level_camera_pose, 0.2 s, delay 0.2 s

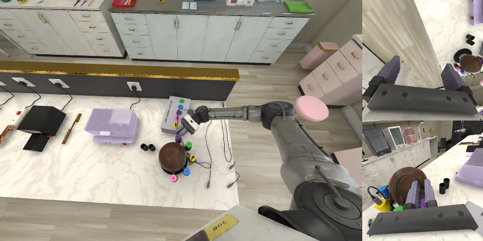R -11 606 222, -78 6 -63, -63 0 78, 13. L -484 341 -142, 0 100 0, 63 0 78, 94. Base. Head -26 64. Camera 821, 0 90 44, 100 0 0
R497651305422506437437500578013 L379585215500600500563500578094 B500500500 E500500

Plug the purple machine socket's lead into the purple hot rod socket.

R497653306422506437437499578000
